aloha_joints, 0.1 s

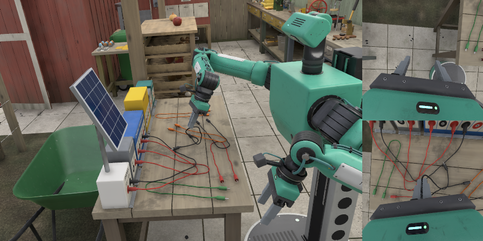R joints 101 41 -90 128 76 -86 80, 509 -118 1021, 42 5 -91, 13 -99 1, 3. L joints 128 104 -106 135 90 -87 18, 397 449 1033, 41 -10 -91, -25 -97 0, 66. Torso joints 584. Base. Camera 647 1039 1610, -8 -90 -44, -99 12 -8
[2.229, 1.823, -1.853, 2.353, 1.578, -1.516, 0.306, 0.60, 1.770, 0.716, -1.579, 2.233, 1.330, -1.504, 1.393, 0.03, 0.584, 0.000, 0.000, 0.000]

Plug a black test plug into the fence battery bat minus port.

[2.230, 1.824, -1.853, 2.353, 1.579, -1.517, 0.305, 0.60, 1.733, 0.593, -1.633, 2.228, 1.254, -1.491, 1.520, 0.00, 0.583, 0.000, 0.000, 0.000]
